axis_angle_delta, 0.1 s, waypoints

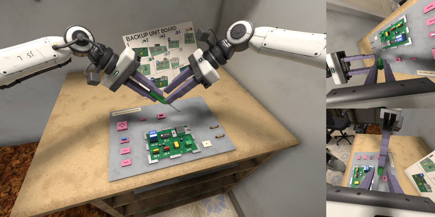R 521 -50 173, 0 70 -72, 100 0 -1, 44. L 520 -8 173, 0 -71 -71, 0 71 -71, 20. Base. Head -4 46. Camera 150 -6 491, 69 -5 -72, -7 -100 0

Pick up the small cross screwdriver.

right position: 0.6 -4.3 1.1; rotation: -1.00 -0.04 0.00 4.5
left position: 0.0 -0.2 0.0; rotation: 0.03 0.37 0.93 2.7; gripper: 0.0
base: 0.0 0.0 0.0
head: -0.1 -0.2
